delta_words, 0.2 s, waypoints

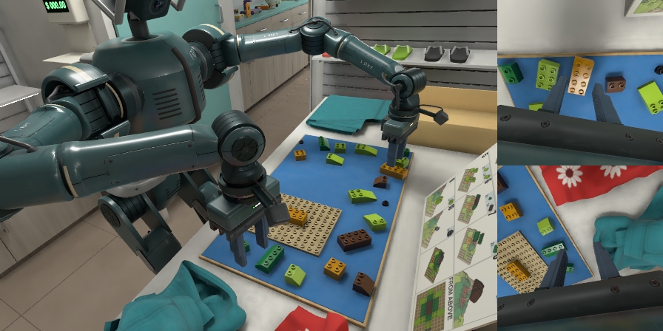R -31 399 374, 1 100 0, -70 0 -71, 41. L 358 480 744, 0 100 -1, -70 -1 -71, 40. Base. Camera 543, -5 53 85, 100 9 0

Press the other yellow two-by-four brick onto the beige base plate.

R right 0 L right 1 down 5 near 1 tipaway 0 B500500500
